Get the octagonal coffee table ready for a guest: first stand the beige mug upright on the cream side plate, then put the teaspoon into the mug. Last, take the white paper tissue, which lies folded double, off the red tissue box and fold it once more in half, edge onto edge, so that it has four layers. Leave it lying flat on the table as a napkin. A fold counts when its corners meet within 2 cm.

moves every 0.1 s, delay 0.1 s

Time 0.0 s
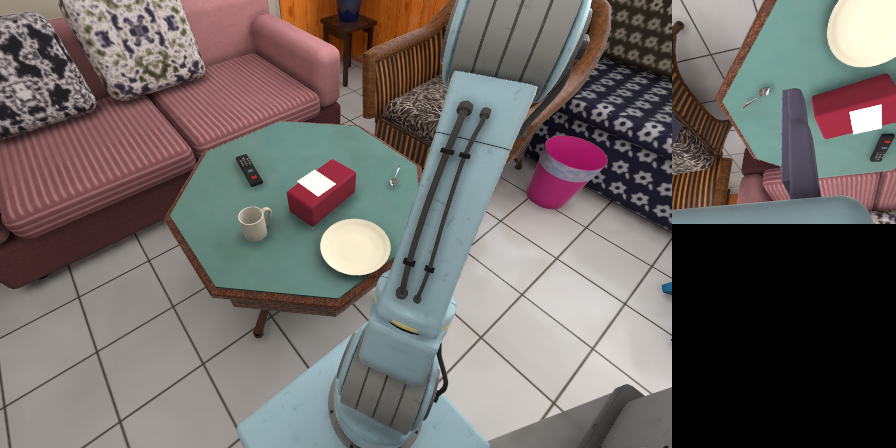C551 R572614394500600500423500436072e539534325

hold
R500502500
R500508500e500508500
R500515500e500516500
R500520500e500520500
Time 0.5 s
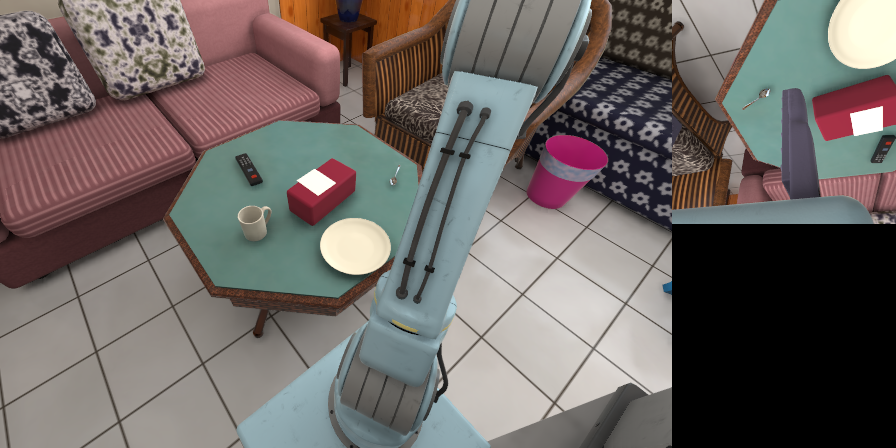C551 R572615394500600500423500436072e539534325

R500525500e500521501
R500525500e500521501
R500521500e500521500
R500520500e500520500
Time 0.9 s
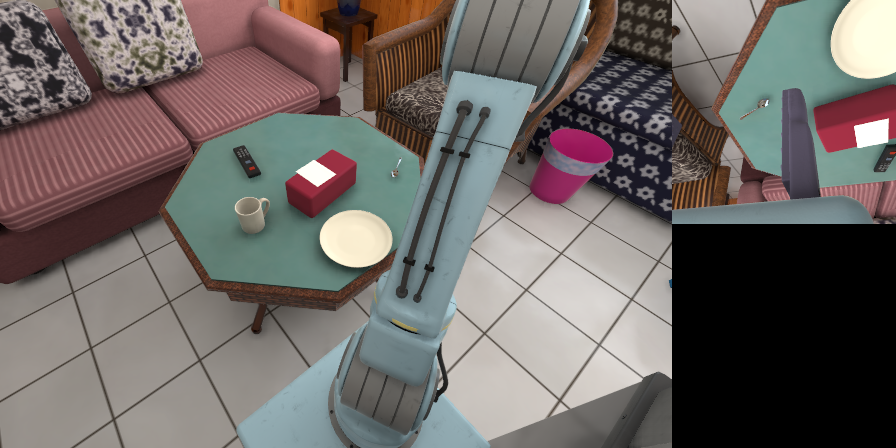C551 R572616394500600500423500436072e539534325

R500520500e500520500
R500519500e500520500
R500518500e500520499
R500521500e500521500
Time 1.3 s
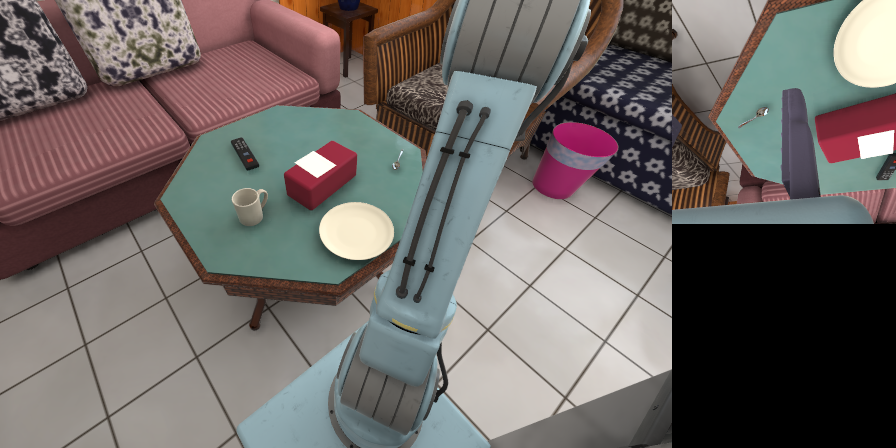C551 R572616394500600500423500436072e539534325

R500520500e500521500
R500516500e500520499
R500509500e499514498
hold
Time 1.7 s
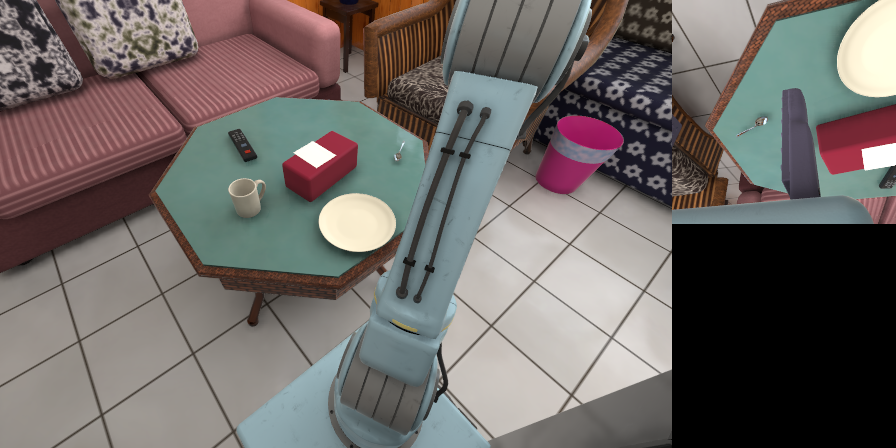C551 R572614394500600500423500436072e539534325

hold
hold
hold
hold
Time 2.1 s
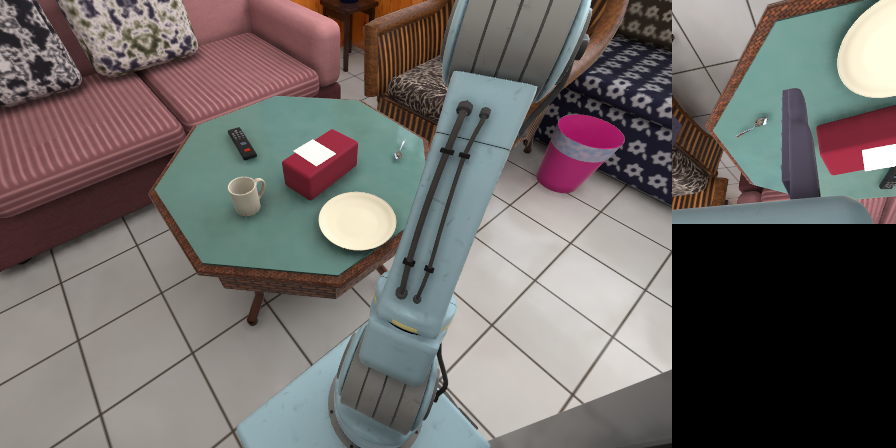C551 R572614394500600500423500436072e539534325

R494502500500502500500
R486504500500504500496
R474507499500506500500
R465510498500509500493
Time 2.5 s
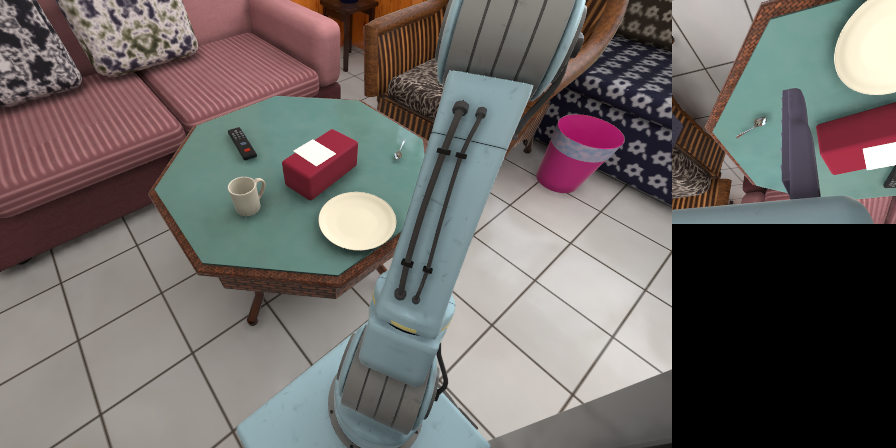C551 R566616394500600500420500441068e536533324

R456512499500511500500
R452513499500513500497
R450514498500513500500
R450514498499513500496
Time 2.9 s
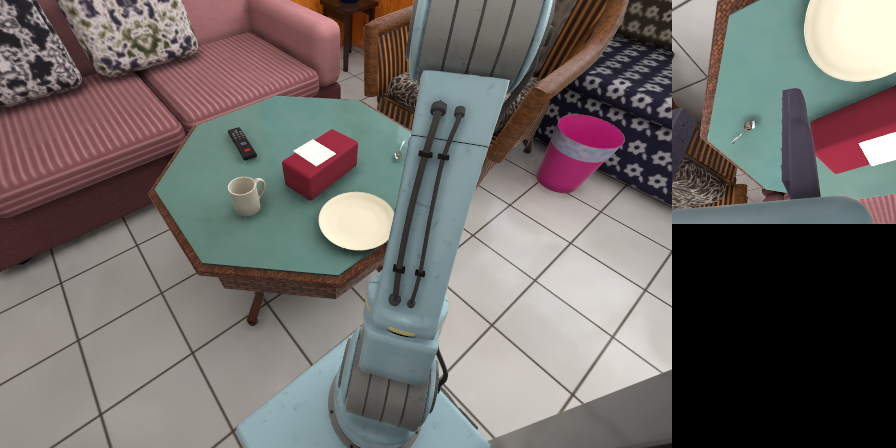C551 R545621393501600500410501456061e528531323

R450513498499513500500
R449513498500513500497
R450513498500514500500
R451514498500514500496
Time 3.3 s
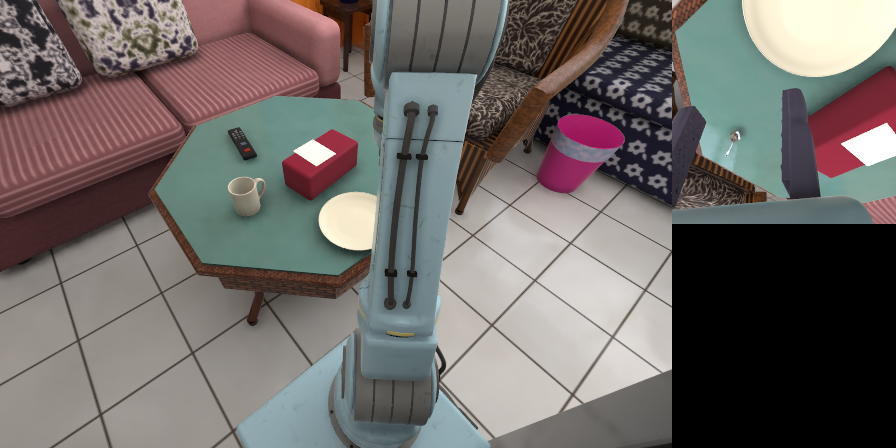C551 R523627392501600500403501476054e519531324

R450514498500513500500
R449513498500513501497
R451514499500513501500
R449514498500513500496
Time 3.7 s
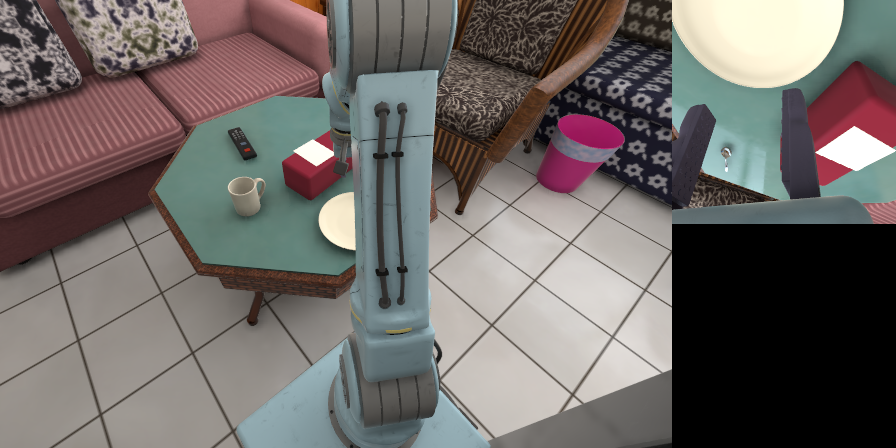C551 R501633391500600500400500496047e510533326

R450513498500513500500
R450513498500513500496
R451514499500513500500
R450514498500513500497
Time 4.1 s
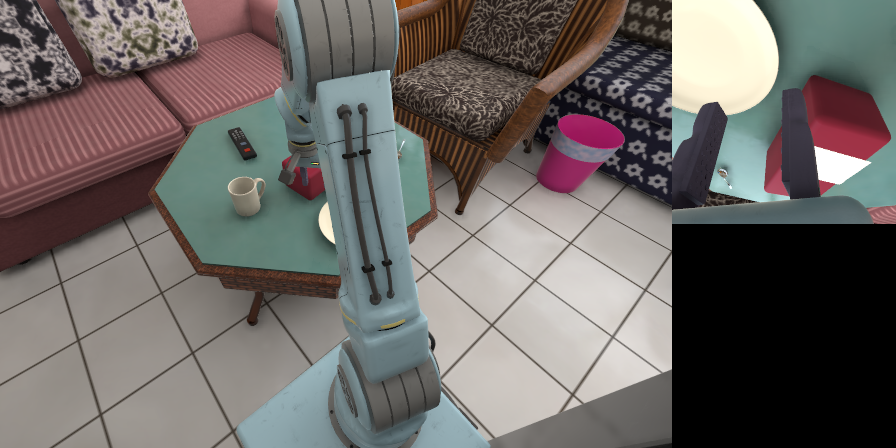C551 R482638390500600500401500513039e501536329

R450513498500513500500
R449513498500514500496
R450514499500514501500
R451514498500513501500
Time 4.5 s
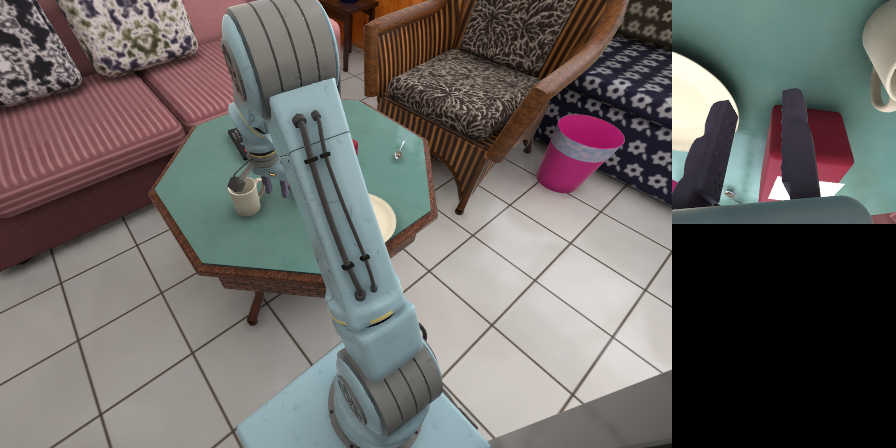C551 R457645389500600500407500536032e484543332

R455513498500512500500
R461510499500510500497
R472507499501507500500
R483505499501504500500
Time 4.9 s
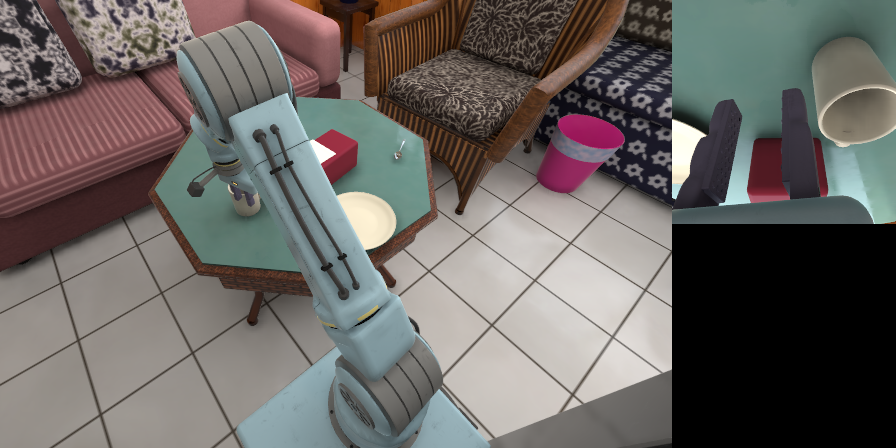C551 R440650388500600500413500550029e473549332

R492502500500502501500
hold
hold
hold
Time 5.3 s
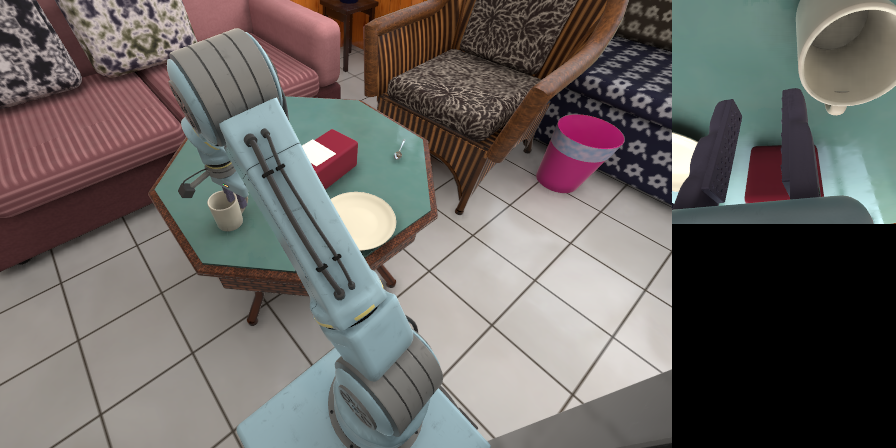C551 R438650388500600500414500551029e472550332

hold
R499501500
R496502501
R492505501
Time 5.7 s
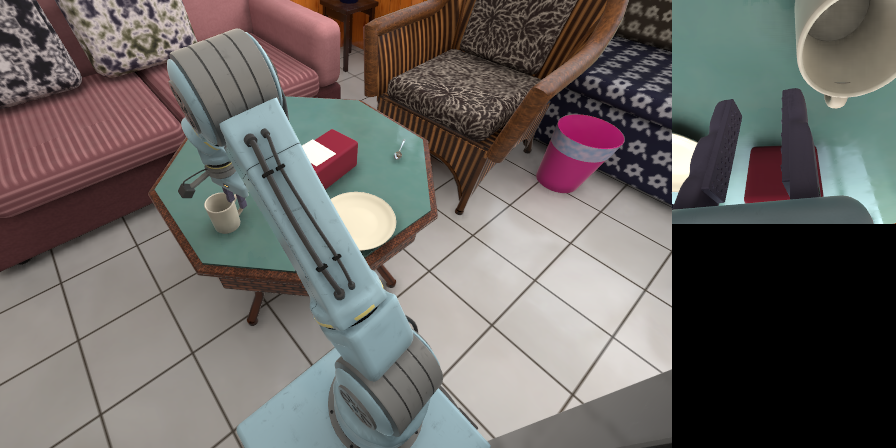C551 R437651388500600500414500551029e471551332

R489511502
R487516503
R491519502
R496519500
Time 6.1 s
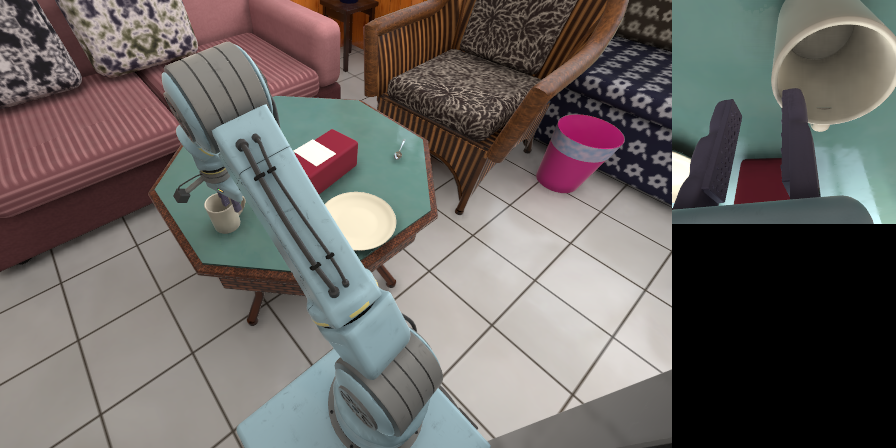C551 R432657389500600500414500551029e467555335

R499519500
R500517500
R501514500e499507507
R500511500500500500489e500505506
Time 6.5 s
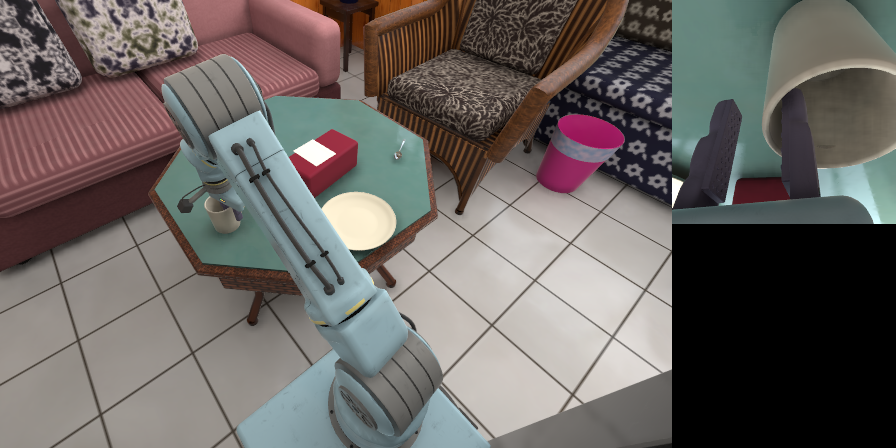C551 R432665389500600500414500551029e465559338

R501506499
R503502498
hold
hold
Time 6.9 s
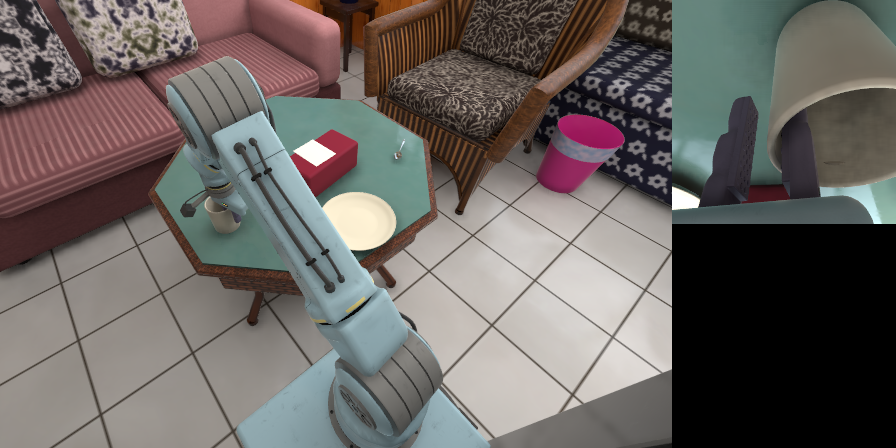C551 R433666388500600500414500551018e465560338

hold
R500500500500500500482
hold
hold
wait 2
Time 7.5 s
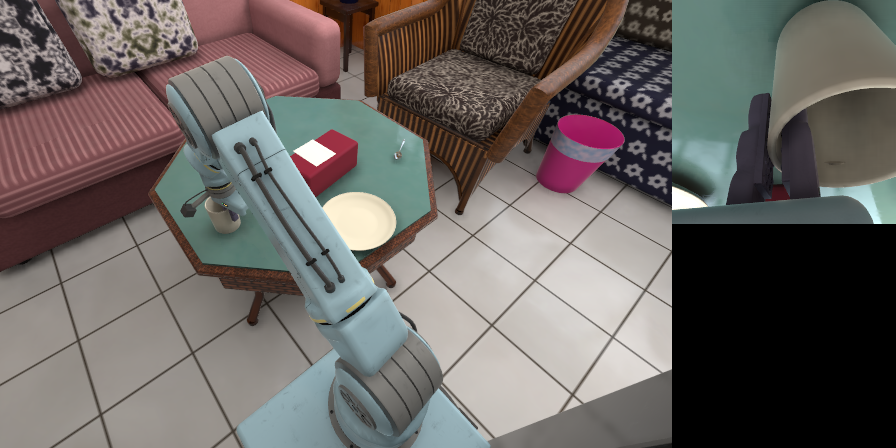C551 R433666388499600500414499551005e466559338

hold
R500498500
R500494500
R501486501
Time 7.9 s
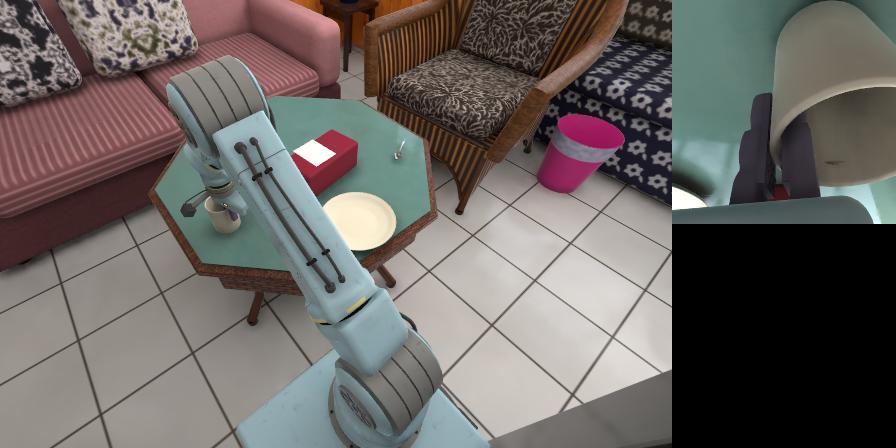C551 R433666388500600500414500551005e466559338

R504476501
R509470500
R513472500
R513478500
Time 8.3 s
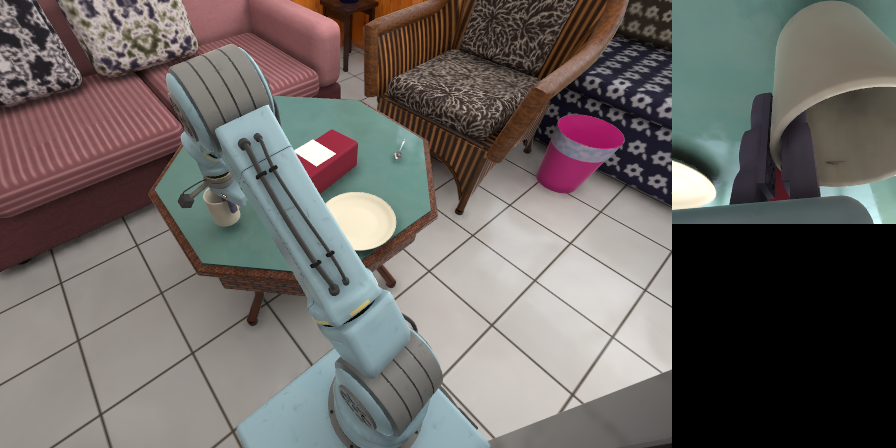C551 R436656388500600500414500551005e470552334

R509485500
R505491500
hold
hold
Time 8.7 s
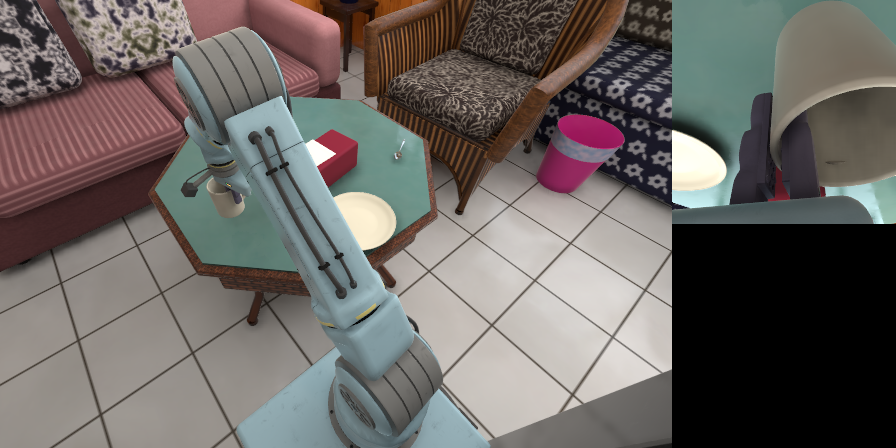C551 R439650388500600500414500551005e473550333

hold
R505497500
R513495500
R525491500
R535489500
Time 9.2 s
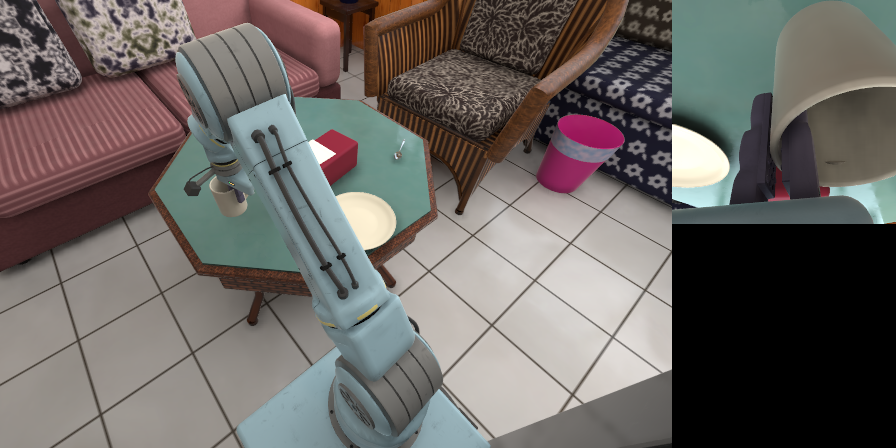C551 R443649388500600500414500551005e477547332

R543487501
R549488501
R552490500
R552493500
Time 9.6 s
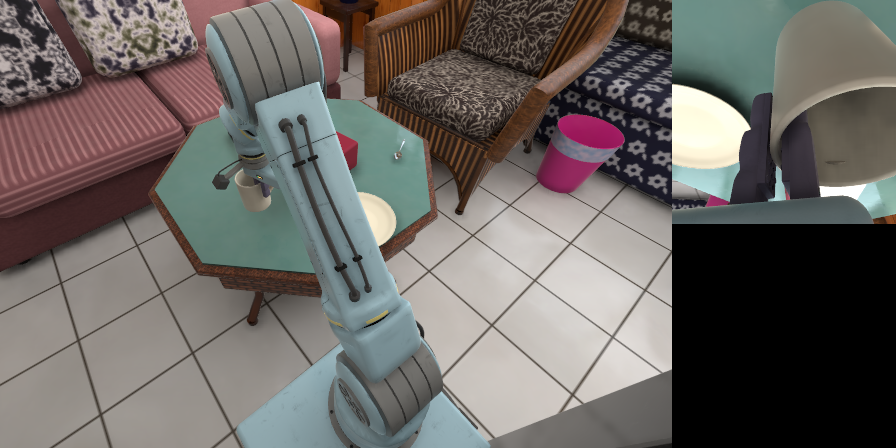C551 R463644389500600500414500551005e488540330

R552497501
R552500501
R552503500
R551505500
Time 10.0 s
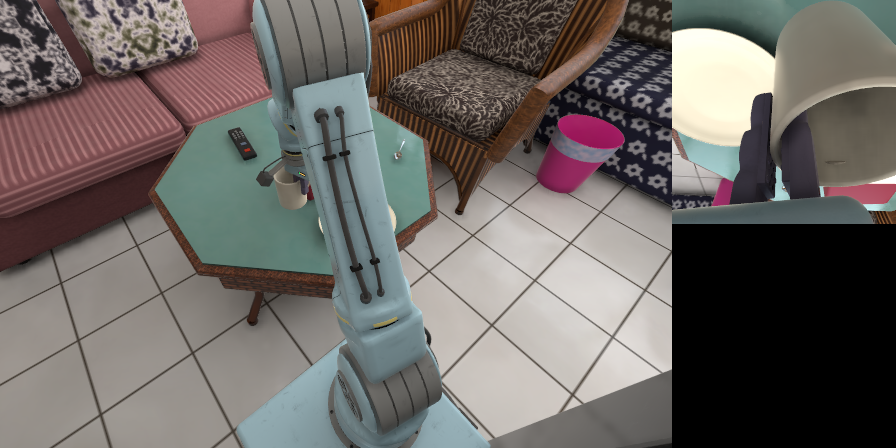C551 R486643389500600500414500551005e499537330

R550508500
R550512500
R550515500
R546518500
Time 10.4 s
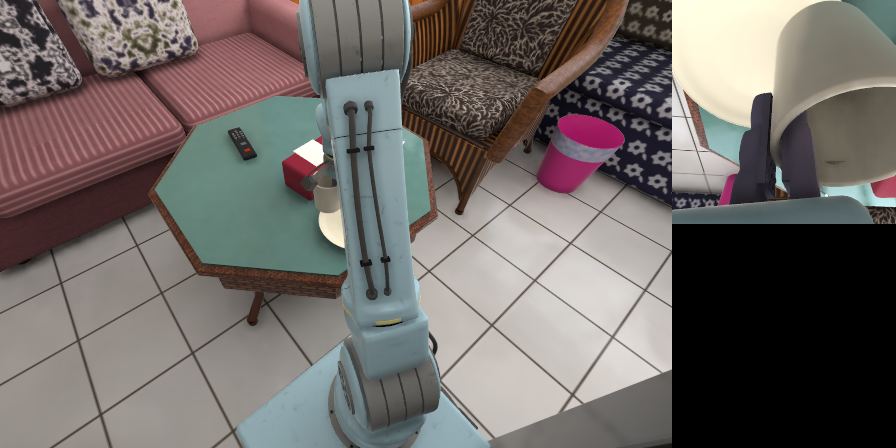C551 R508648389500600500414500551005e509538334

R537523500
R525526500
R513525500
R504522500
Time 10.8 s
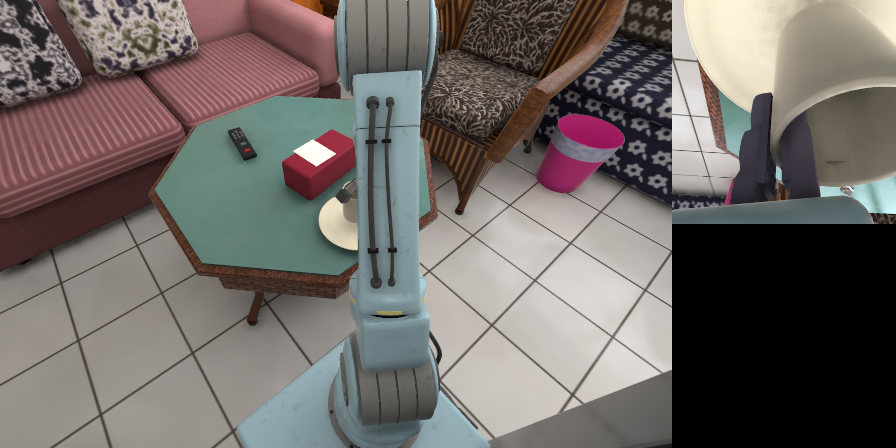C551 R523658389500600500414500551005e515543342

R500516500
R500510500
R500504500
hold
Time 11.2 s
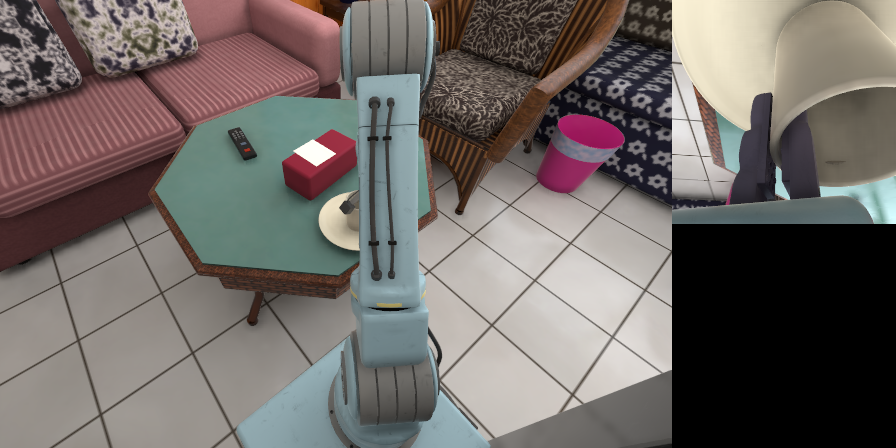C551 R523665389499600500414499551005e516545345

hold
R498501500500500499519
R497500501
R498495501
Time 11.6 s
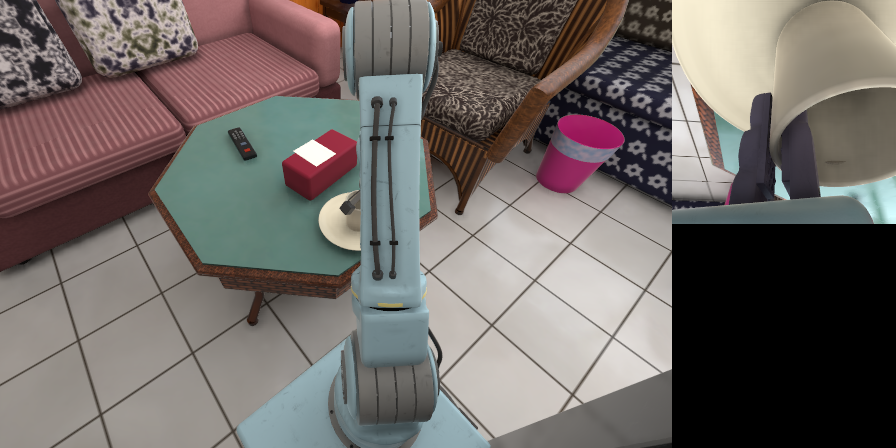C551 R522665389499600501414499551013e515545345

R500489501
R500480500
R500473500
R500470500
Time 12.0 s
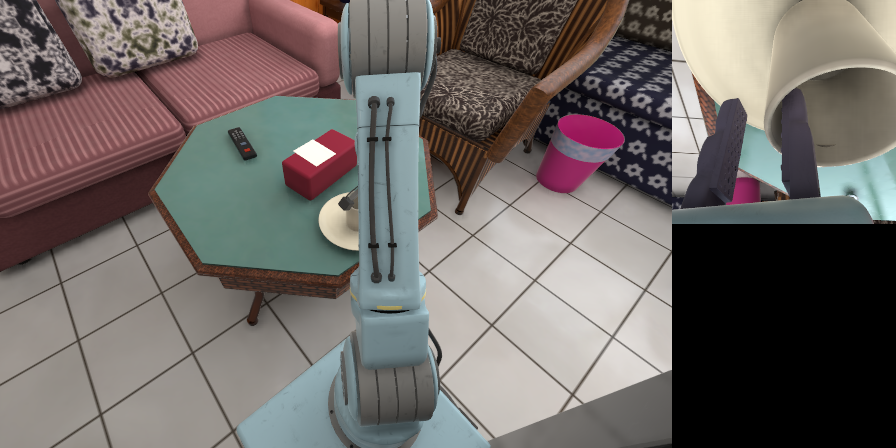C551 R522658390500600501414500551025e514541340

R500471500
R500478500
R500486500
R500494500
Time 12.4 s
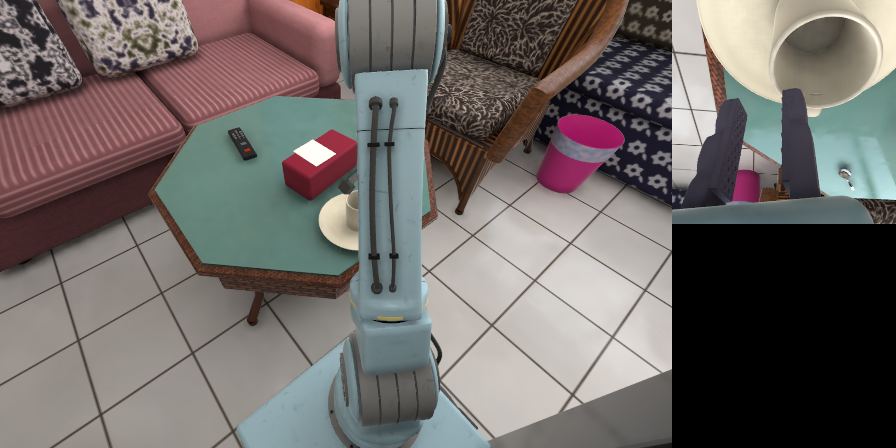C551 R522647390500600501414500551025e514537333

R500498500
hold
hold
B500499496
B500496486
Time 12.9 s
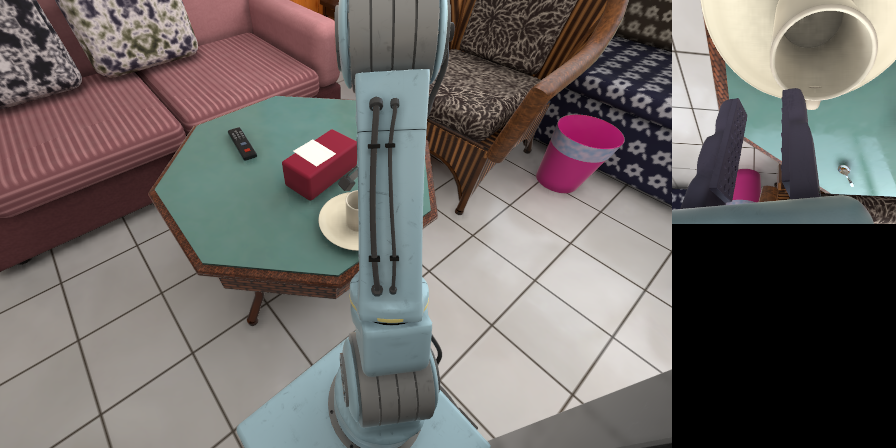C551 R522646390500600500414500551025e514537333

B500493472
B500489457
B501486445
B502483436
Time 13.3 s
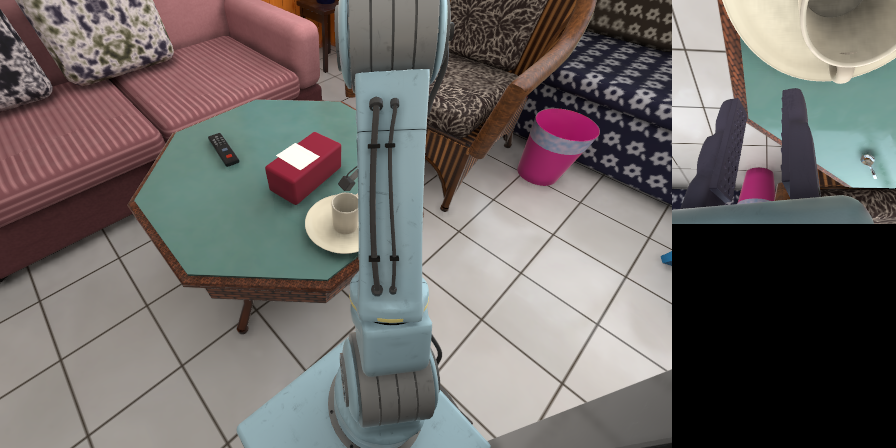C551 R522646390500600500414500551025e516537334

B502482432
B503482429
B505482430
B505484435
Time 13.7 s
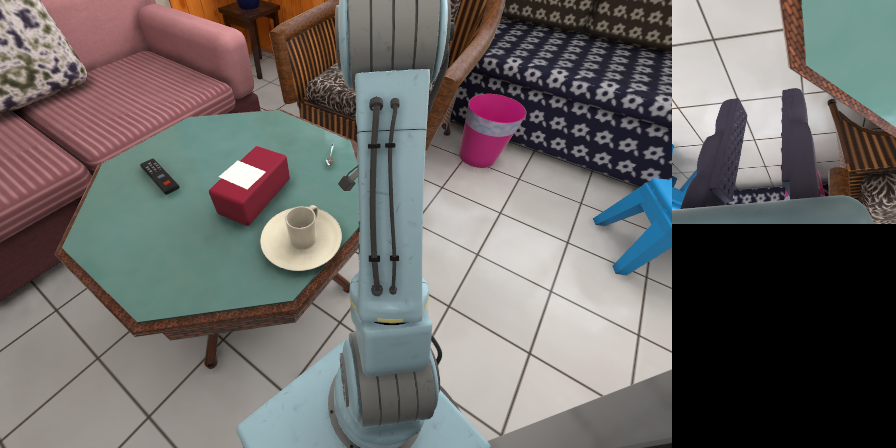C551 R522646390500600500414500551025e516537335

B505486444
B504490455
B503493469
B501498483
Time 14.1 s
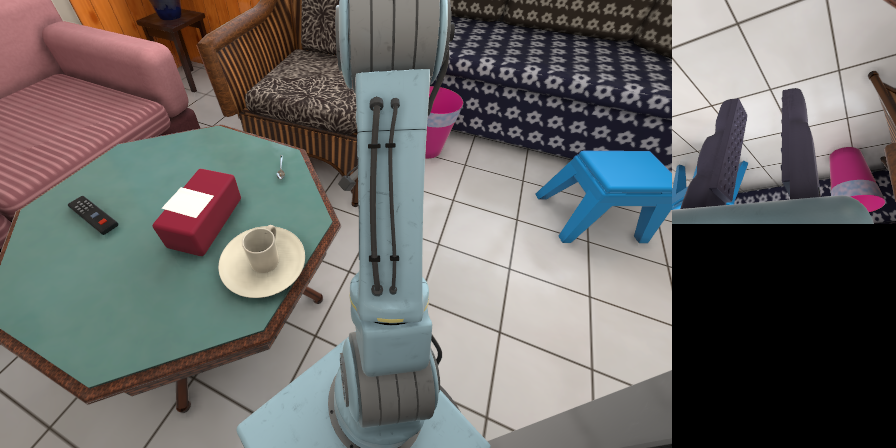C551 R522646390500600500414500551025e515537334

hold
hold
hold
hold
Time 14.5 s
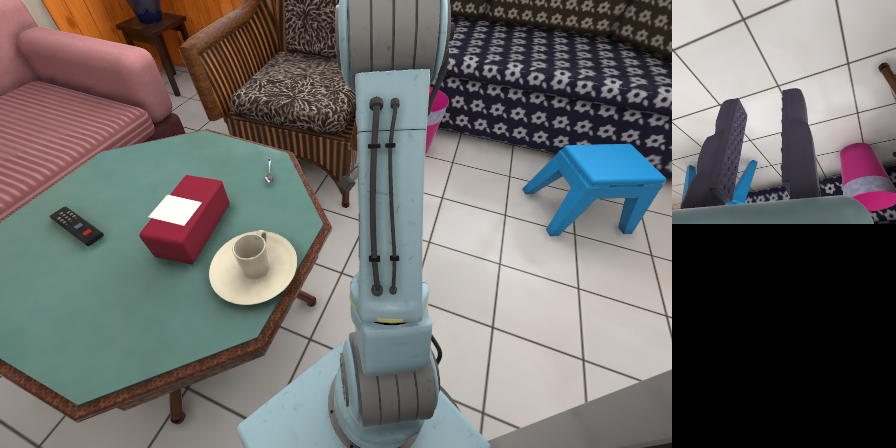C551 R522646390500600500414500551025e514537333

hold
R496500504500493500500
R491500508500485500503
R486500513500477500500
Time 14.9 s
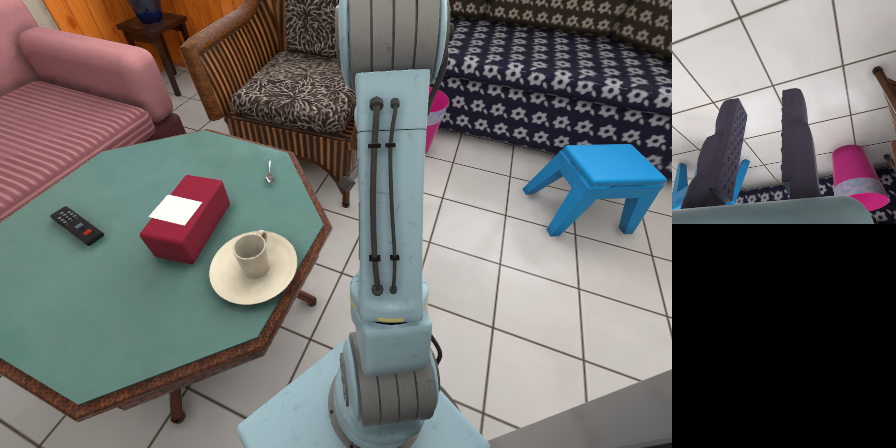C551 R520646391500600500409500541026e514537334

R482500516500470500505
R478501519500464500500
R476502521500460500500
R476502522500458500500
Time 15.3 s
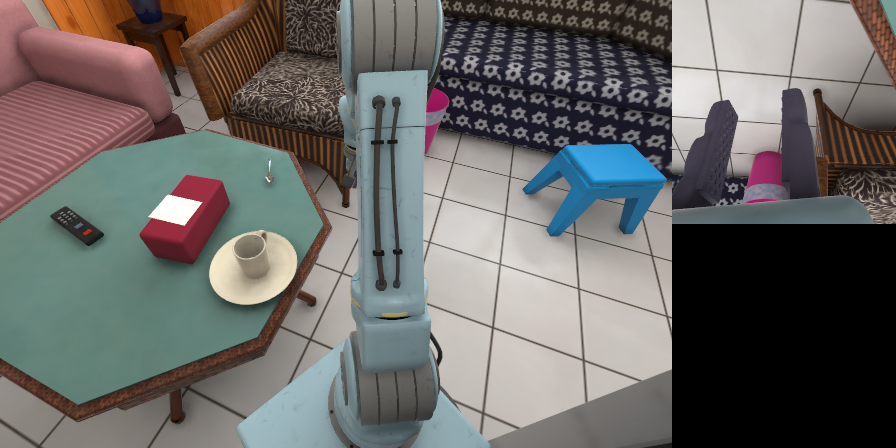C551 R511647400500600500401500489031e514541339

R476502522500458500505
R476502522500458501500
R476503523500457501500
R476504522501457500503
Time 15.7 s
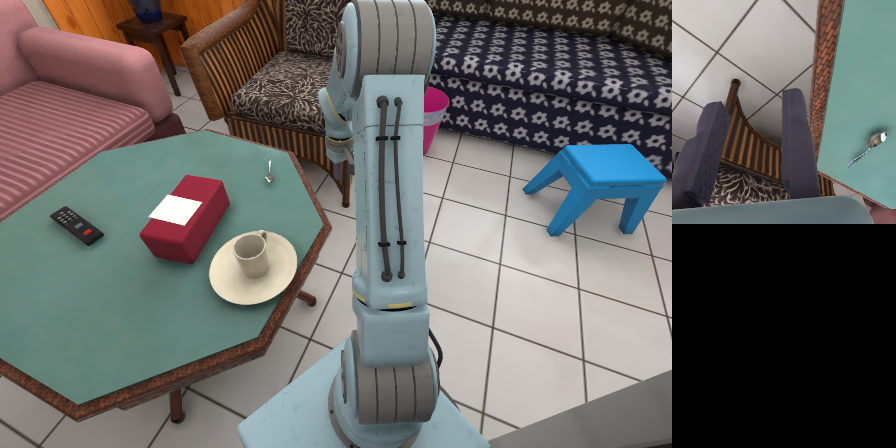C551 R501648409500600499428500431036e515547347

R475505522501458500505
R476505522500458500500
R477505522500457501503
R476505522500457501500
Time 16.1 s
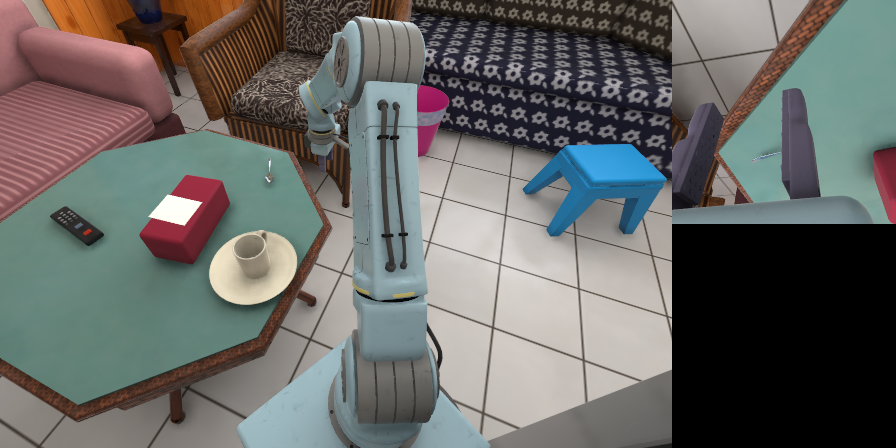C551 R489650419500600499485500401044e514555355

R477506522501458500503
R475507522501457500500
R476507523500457501500
R476508523500458501500
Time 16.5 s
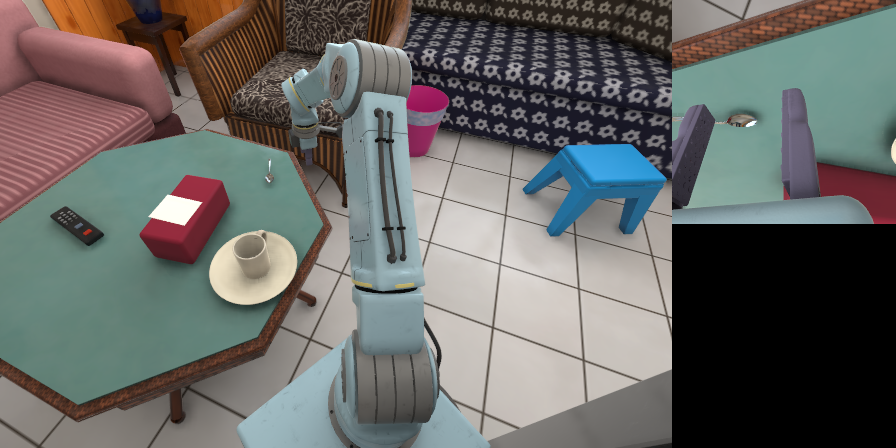C551 R479652429500600500548500412047e512566364

R476508522500457500505
R476508521500457500500
R476509522501458501503
R476510523501461501500
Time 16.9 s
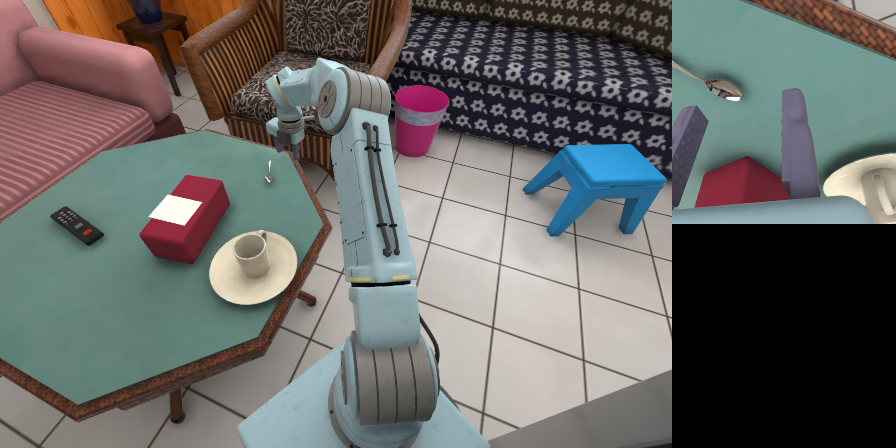C551 R468656438500600500591500459056e506579371

R477509521500465500500
R483508515500476500500
R490505509500488500500
R492504506500492500500e500521506
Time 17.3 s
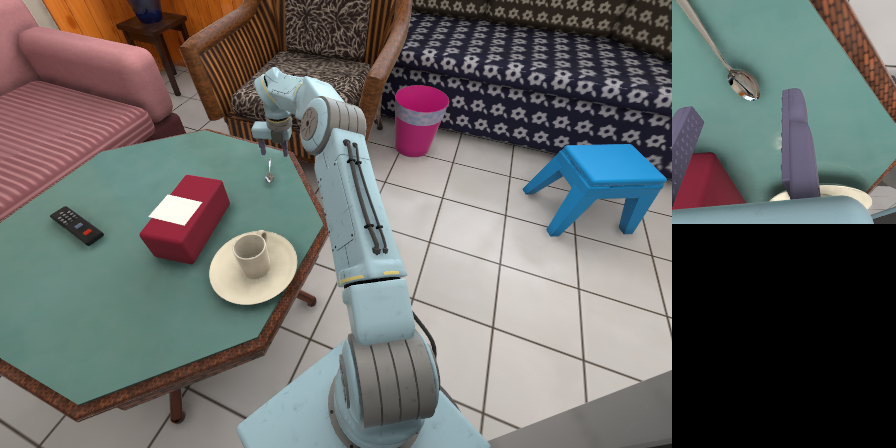C551 R460659445500600500600500495056e498592375

R494503505500494500503e508523508
Re509515506
R500500502
hold
